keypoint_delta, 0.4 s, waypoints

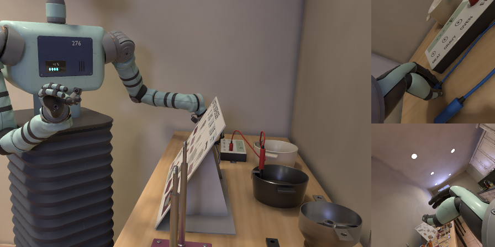R -249 122 742, 81 -14 -57, -55 -52 -65, 26, tips 13 20 104, 18 59 106, 4 59 105. L 148 425 1464, 2 99 11, -100 2 2, 12, tips 12 -25 105, 18 -50 105, 3 -48 106. Base. Camera 438, 1 23 97, 100 -4 0

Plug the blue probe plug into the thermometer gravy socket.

R501500500502502503497498498t500500500i500500500m500500500 L501502501512500499488501499t501486497i500506498m500505498
